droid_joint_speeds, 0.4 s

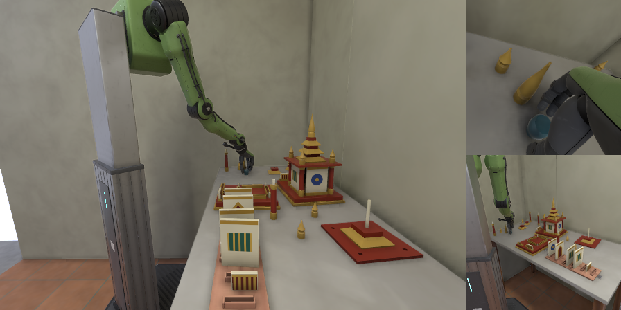R joints 18 -5 45 -26 -8, 539 -91 30, 0 0 -100, 99 14 0, 47, tips 15 16 124, 23 78 126, 6 78 125, -10 40 66. Torso joints 933. Base. Camera -349 -898 354, 68 70 -19, 71 -70 -3

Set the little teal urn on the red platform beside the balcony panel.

[0.02, 0.00, -0.06, 0.04, 0.00, 0.52, 0.000, 0.006, 0.000, 0.000, -0.005, 0.000, 0.000, -0.005, 0.000, 0.000, 0.000, 0.000, 0.000, 0.000, 0.000, 0.000]
